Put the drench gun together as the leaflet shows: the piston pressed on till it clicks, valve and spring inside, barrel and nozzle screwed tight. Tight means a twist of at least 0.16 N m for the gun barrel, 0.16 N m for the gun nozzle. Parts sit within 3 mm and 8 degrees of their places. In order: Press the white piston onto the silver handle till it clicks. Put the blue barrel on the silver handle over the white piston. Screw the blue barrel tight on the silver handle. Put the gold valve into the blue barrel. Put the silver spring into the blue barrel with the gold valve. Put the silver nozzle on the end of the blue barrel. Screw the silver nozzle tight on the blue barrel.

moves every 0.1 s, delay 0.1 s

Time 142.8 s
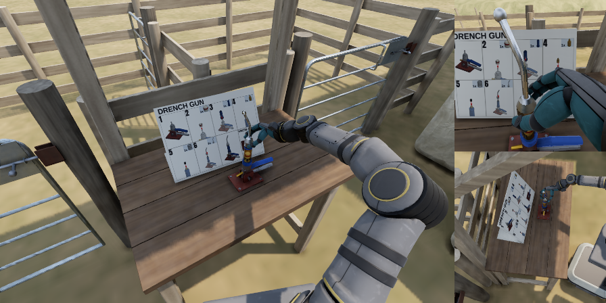C543 R520626399430569482475500597038t513514605i518565606m504565605e572577308

R501502503500469500500
R500502501500481500500
hold
hold
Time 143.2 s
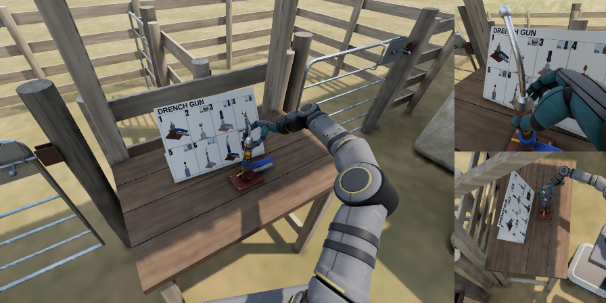C543 R521626399438569464450500586038t513514605i518565606m504565605e568587317

hold
R500499500
Rt500501500i500498500m500499500
Rt500505500i500495500m500495500
Ri500494500
R500499500500501500500t500505500i500494500m500495500
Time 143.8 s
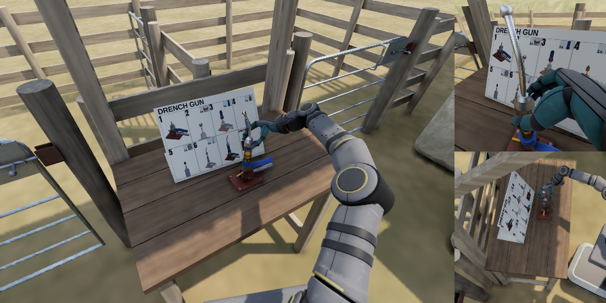C543 R521626399438569463449500586033t513516605i518562606m504562605e568588317

Rt500505500i500494500m500495500
R500499499500502500500i500494500m500495500
Rt500499500i500499500m500495500
R500500499500502500500t500506498i500495498m500499499
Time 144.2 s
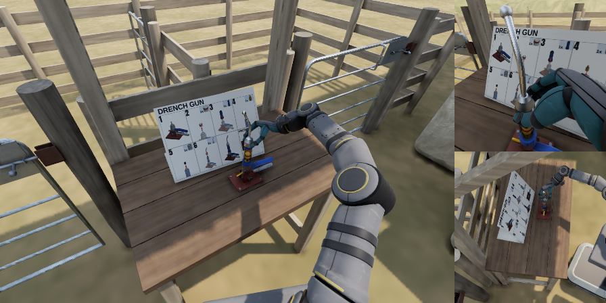C543 R521626399437569464451500587026t513518605i518557606m504558606e568587317

R500500499500502500500t501516496i499489496m500496498
R501499499500506500500t502525492i499483494m500493497
R501499499500511500500m500492497
R502499498500520500500t503524492
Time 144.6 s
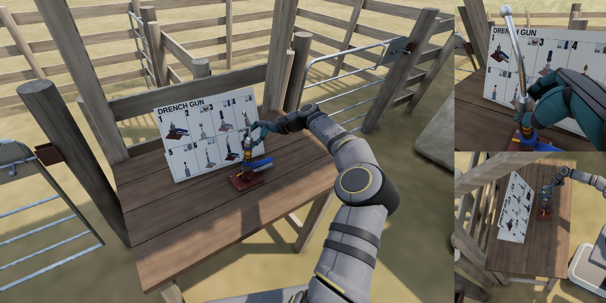C543 R521626399436569466454500589023t512521604i517556605m504557605e570585315

R502499497500529500500i500483494
R502499496500540500500
R501499495500549500500
R500499494500557500500
